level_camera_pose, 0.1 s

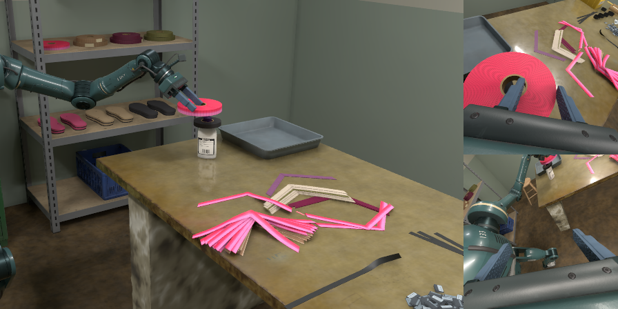R -801 297 1297, 54 55 64, 60 28 -75, 110. L -103 486 1714, 75 63 -20, -25 -1 -97, 56. Camera 705, 1 36 93, 100 -3 0
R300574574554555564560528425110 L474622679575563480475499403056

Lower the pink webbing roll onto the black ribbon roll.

L477622687575563481476499403043
